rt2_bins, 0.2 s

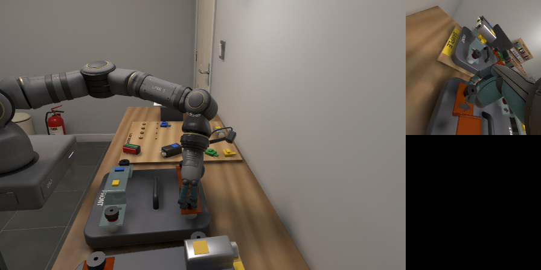R 533 -181 74, 1 0 -100, -36 -93 0, 16, tips 7 24 103, 20 52 105, 1 54 104. Base. Camera 478 -611 424, 15 90 -40, 99 -14 5

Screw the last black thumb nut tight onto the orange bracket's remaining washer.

0 128 128 128 128 128 112 253 129 128 129 128 127 128 128 128 128 128 128 128
